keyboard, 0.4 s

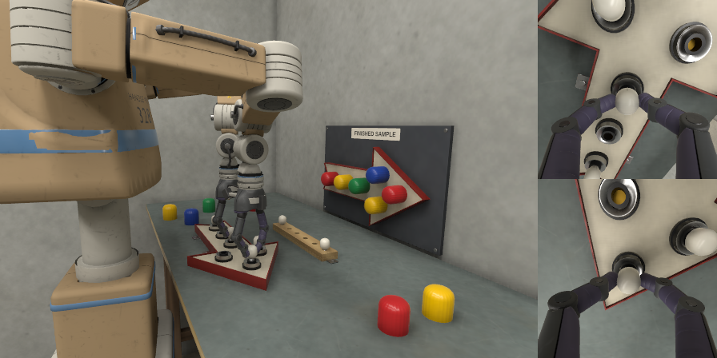R -41 286 733, 0 100 0, 65 0 76, 20, tips 0 -17 146, 0 20 146. L -103 286 870, 0 100 0, -66 0 -75, 20, tips 0 18 145, 0 -18 146. Base. Camera 351, 0 16 99, 100 0 0

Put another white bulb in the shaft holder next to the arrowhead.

R> e1 z7 thumb 0 -16 4 index 0 19 4 L> e1 z7 thumb 0 13 3 index 0 -18 5
